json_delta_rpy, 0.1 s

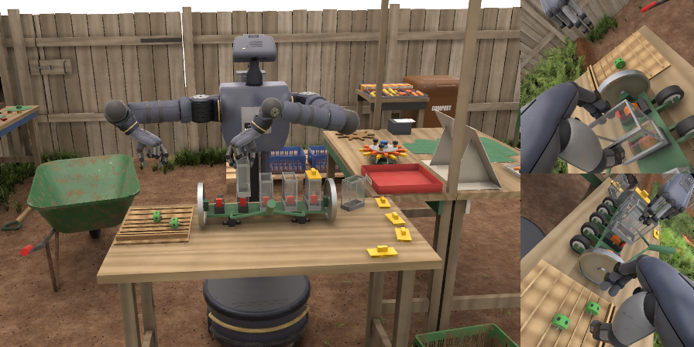R 422 -399 225, 0 0 -100, 3 100 0, 42, tips 15 18 124, 24 75 125, 6 75 125, -10 40 66, -21 39 60. L 466 -83 223, 0 0 -100, 1 100 0, 38, tips 15 -19 124, 23 -72 126, 6 -72 125, -10 -42 56, -22 -42 51. Base. Camera 2091 -179 750, -94 9 -33, 10 99 -1

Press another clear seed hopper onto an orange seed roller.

{"left": {"position": {"x": -0.7, "y": -0.7, "z": -10.9}, "grip": 0.25}}
